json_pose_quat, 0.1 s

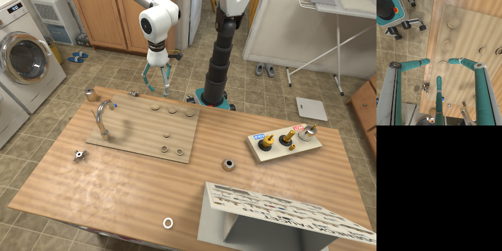R 364 -496 113, 0 1 -100, 66 -75 0, 57, tips 0 -35 199, 30 18 199, -30 17 199. Base. Camera 981 -606 698, -54 22 -81, 32 95 5
{"arm": {"position": [0.364, -0.496, 0.113], "rotation": [0.003, -0.936, -0.353, -0.002], "gripper": 0.057, "thumb": [0.000, -0.035, 0.199], "index": [0.030, 0.018, 0.199], "middle": [-0.030, 0.017, 0.199]}, "base": [0.000, 0.000, 0.000]}

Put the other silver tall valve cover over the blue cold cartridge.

{"arm": {"position": [0.332, -0.565, 0.109], "rotation": [0.002, -0.936, -0.352, 0.000], "gripper": 0.058}}
